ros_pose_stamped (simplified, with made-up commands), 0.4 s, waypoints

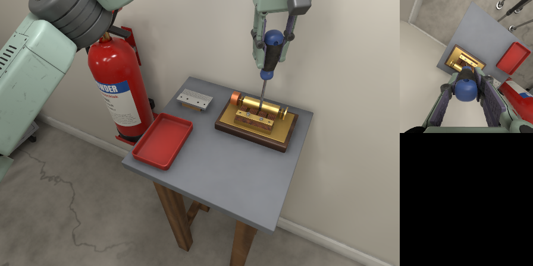R 554 -486 245, 0 -1 -100, -17 99 -1, 31. Base. Camera 116 -397 547, 62 8 -78, 7 -100 -5
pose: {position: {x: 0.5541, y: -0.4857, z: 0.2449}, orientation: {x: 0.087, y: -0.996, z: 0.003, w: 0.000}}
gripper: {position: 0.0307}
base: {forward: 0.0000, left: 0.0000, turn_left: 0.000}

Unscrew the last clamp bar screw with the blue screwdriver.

pose: {position: {x: 0.5496, y: -0.4930, z: 0.2473}, orientation: {x: -0.350, y: -0.937, z: -0.001, w: -0.001}}
gripper: {position: 0.0215}
